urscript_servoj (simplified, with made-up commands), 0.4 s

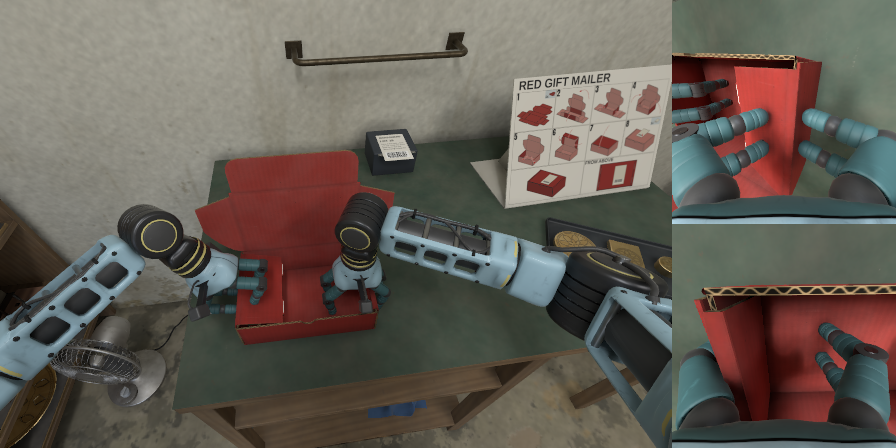R joints 55 30 -73 96 60 -90 -28, 444 -90 16, 0 2 -100, 1 100 2, 71, tips 19 -44 130, 19 44 131, -19 45 131, -19 -44 131. L joints 38 39 -47 101 75 -83 -46, 446 102 54, -5 -45 -89, -1 89 -45, 28, tips 19 23 109, 19 -21 108, -19 -23 108, -19 22 109. Torso joints 656. Base. Camera 126 -11 595, 66 -9 -74, -14 -99 0
right: servoj([0.9538, 0.5238, -1.2787, 1.6812, 1.0553, -1.5694, -0.4863])
right: rq_move(93)
right: set_thumb([0.019, -0.044, 0.130])
right: set_index([0.019, 0.044, 0.131])
right: set_middle([-0.019, 0.045, 0.131])
right: set_ring([-0.019, -0.044, 0.131])
left: servoj([0.6560, 0.6838, -0.8244, 1.7592, 1.3009, -1.4425, -0.8086])
left: rq_move(190)
left: set_thumb([0.019, 0.023, 0.109])
left: set_index([0.019, -0.021, 0.108])
left: set_middle([-0.019, -0.023, 0.108])
left: set_ring([-0.019, 0.022, 0.109])
set_torso([0.656])
set_base([0.000, 0.000, 0.0000])

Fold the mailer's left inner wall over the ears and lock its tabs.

right: servoj([0.9548, 0.4911, -1.3124, 1.6432, 1.0216, -1.5828, -0.4746])
right: rq_move(89)
right: set_thumb([0.018, -0.044, 0.132])
right: set_index([0.019, 0.044, 0.133])
right: set_middle([-0.019, 0.045, 0.132])
right: set_ring([-0.019, -0.043, 0.131])
left: servoj([0.7988, 0.5448, -0.9739, 1.6090, 1.1876, -1.6499, -0.7194])
left: rq_move(197)
left: set_index([0.019, -0.020, 0.109])
left: set_middle([-0.019, -0.024, 0.110])
left: set_ring([-0.019, 0.026, 0.109])
set_torso([0.655])
set_base([0.000, 0.000, -0.0001])
